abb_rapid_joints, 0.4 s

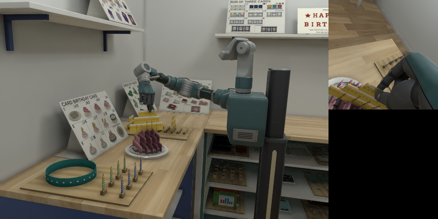R joints 96 29 -73 81 131 -89 -62, 491 20 218, -3 12 -99, -52 85 12, 0, tips 15 42 124, 16 55 126, 7 43 69, -10 41 61, -21 40 55. Torso joints 532. Base. Camera 84 1333 504, 24 -95 -20, -97 -25 2
MoveAbsJ [95.9,28.7,-73.1,80.9,131.3,-88.8,-61.8], vmax, fine, tool0;
g_MoveTo 0.0;
Set_thumb [15.4,41.7,124.2];
Set_index [16.4,55.0,125.7];
Set_middle [6.7,43.5,68.6];
Set_ring [-9.6,40.6,61.1];
Set_little [-21.2,39.8,55.2];
Set_torso [531.9];
Set_base [0.0,0.0,0.0];

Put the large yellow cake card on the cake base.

MoveAbsJ [94.8,29.2,-73.2,81.9,130.5,-88.0,-62.2], vmax, fine, tool0;
Set_thumb [15.2,47.0,122.9];
Set_index [16.4,50.2,123.8];
Set_middle [6.6,43.4,69.0];
Set_ring [-9.8,41.1,61.9];
Set_little [-20.5,40.0,55.9];
Set_base [-0.1,0.0,0.0];
